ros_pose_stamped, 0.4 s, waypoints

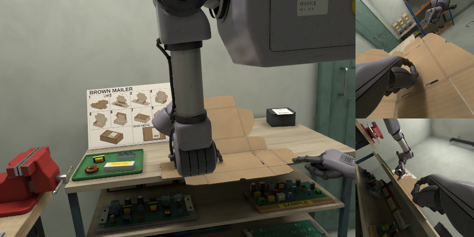R 224 -186 857, 72 34 -61, 36 57 74, 0, tips 32 78 94, 26 110 121, 5 40 64, -11 37 59, -27 36 54. L 390 126 857, 3 -13 -99, -14 98 -14, 0, tips 33 -78 95, 26 -110 121, 5 -40 64, -11 -37 59, -27 -36 54. Base. Camera -490 296 1268, 96 -9 -25, -12 -99 -8
right_pose: {position: {x: 0.2242, y: -0.1855, z: 0.8566}, orientation: {x: 0.333, y: 0.832, z: 0.326, w: 0.300}}
right_gripper: {position: 0.0000}
right_thumb: {thumb_x: 0.0322, thumb_y: 0.0778, thumb_z: 0.0940}
right_index: {index_x: 0.0265, index_y: 0.1102, index_z: 0.1214}
right_middle: {middle_x: 0.0050, middle_y: 0.0400, middle_z: 0.0639}
right_ring: {ring_x: -0.0112, ring_y: 0.0374, ring_z: 0.0587}
right_little: {little_x: -0.0269, little_y: 0.0364, little_z: 0.0542}
left_pose: {position: {x: 0.3903, y: 0.1264, z: 0.8575}, orientation: {x: -0.073, y: 0.995, z: -0.069, w: 0.012}}
left_gripper: {position: 0.0000}
left_thumb: {thumb_x: 0.0326, thumb_y: -0.0777, thumb_z: 0.0948}
left_index: {index_x: 0.0264, index_y: -0.1097, index_z: 0.1213}
left_middle: {middle_x: 0.0050, middle_y: -0.0401, middle_z: 0.0639}
left_ring: {ring_x: -0.0112, ring_y: -0.0373, ring_z: 0.0590}
left_little: {little_x: -0.0268, little_y: -0.0357, little_z: 0.0540}
base: {forward: 0.0000, left: 0.0000, turn_left: 0.000}

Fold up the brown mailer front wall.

right_pose: {position: {x: 0.2257, y: -0.1060, z: 0.7840}, orientation: {x: 0.334, y: 0.791, z: 0.373, w: 0.351}}
right_thumb: {thumb_x: 0.0329, thumb_y: 0.0785, thumb_z: 0.0947}
right_index: {index_x: 0.0261, index_y: 0.1105, index_z: 0.1213}
right_middle: {middle_x: 0.0050, middle_y: 0.0401, middle_z: 0.0638}
right_ring: {ring_x: -0.0112, ring_y: 0.0374, ring_z: 0.0592}
right_little: {little_x: -0.0266, little_y: 0.0363, little_z: 0.0549}
left_pose: {position: {x: 0.3900, y: 0.1272, z: 0.8346}, orientation: {x: -0.070, y: 0.995, z: -0.067, w: 0.003}}
left_thumb: {thumb_x: 0.0326, thumb_y: -0.0777, thumb_z: 0.0951}
left_index: {index_x: 0.0262, index_y: -0.1094, index_z: 0.1212}
left_middle: {middle_x: 0.0050, middle_y: -0.0401, middle_z: 0.0642}
left_ring: {ring_x: -0.0110, ring_y: -0.0366, ring_z: 0.0596}
left_little: {little_x: -0.0265, little_y: -0.0359, little_z: 0.0545}
base: {forward: 0.0000, left: -0.0001, turn_left: 0.000}
